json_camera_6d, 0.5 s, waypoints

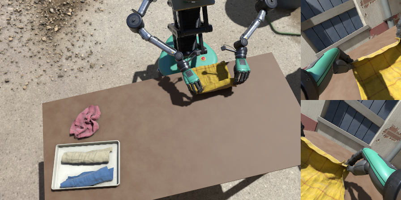R 279 -56 1397, 42 75 51, 20 47 -86, 0, tips 17 40 125, 25 52 126, 9 50 127, -13 47 122, -27 49 109. L 489 -102 1405, -9 86 50, -5 -51 86, 0, tips 16 -46 125, 23 -54 127, 4 -49 126, -13 -47 122, -28 -48 110. Base. Camera 2154, -7 -42 -91
{"right": {"position": [0.279, -0.056, 1.397], "rotation": [0.883, -0.467, -0.042, 0.205, 0.466, -0.861], "gripper": 0.000, "thumb": [0.017, 0.040, 0.125], "index": [0.025, 0.052, 0.126], "middle": [0.009, 0.050, 0.127], "ring": [-0.013, 0.047, 0.122], "little": [-0.027, 0.049, 0.109]}, "left": {"position": [0.489, -0.102, 1.405], "rotation": [-0.995, -0.049, -0.086, -0.050, -0.507, 0.861], "gripper": 0.000, "thumb": [0.016, -0.046, 0.125], "index": [0.023, -0.054, 0.127], "middle": [0.004, -0.049, 0.126], "ring": [-0.013, -0.047, 0.122], "little": [-0.028, -0.048, 0.110]}, "base": [0.000, 0.000, 0.000]}

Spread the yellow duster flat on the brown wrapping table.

{"right": {"position": [0.272, -0.079, 1.431], "rotation": [0.884, -0.466, -0.038, 0.185, 0.424, -0.887], "gripper": 0.000, "thumb": [0.018, 0.072, 0.110], "index": [0.019, 0.036, 0.118], "middle": [0.005, 0.039, 0.121], "ring": [-0.013, 0.047, 0.122], "little": [-0.028, 0.049, 0.109]}, "left": {"position": [0.481, -0.125, 1.437], "rotation": [-0.994, -0.052, -0.092, -0.058, -0.461, 0.886], "gripper": 0.000, "thumb": [0.016, -0.059, 0.120], "index": [0.020, -0.041, 0.122], "middle": [0.005, -0.045, 0.124], "ring": [-0.013, -0.047, 0.122], "little": [-0.028, -0.048, 0.110]}, "base": [0.000, 0.000, 0.000]}
